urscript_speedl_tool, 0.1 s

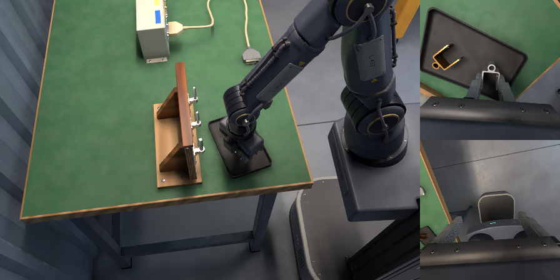R 469 578 814, 0 100 0, 100 0 4, 110. L 53 851 472, 4 100 3, 64 0 -77, 29. Camera 1682, -3 85 52, 100 4 0

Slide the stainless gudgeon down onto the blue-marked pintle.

speedl(in_tool([-0.001, 0.003, 0.000, 0.00, 0.00, 0.00]), a=5) # right
rq_move(0) # right
speedl(in_tool([0.004, 0.003, -0.087, -0.01, -0.01, -0.09]), a=5) # left
rq_move(255) # left
